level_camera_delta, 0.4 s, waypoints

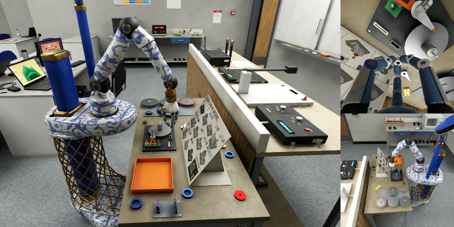R 7 604 1001, 2 100 0, -21 0 98, 11, tips 0 -12 146, 13 7 146, -12 7 146. Base. Camera 1512, 0 47 88, 100 0 0

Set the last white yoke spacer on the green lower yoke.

R437518427499499501489t500507497i490496495m511494494 B500500500
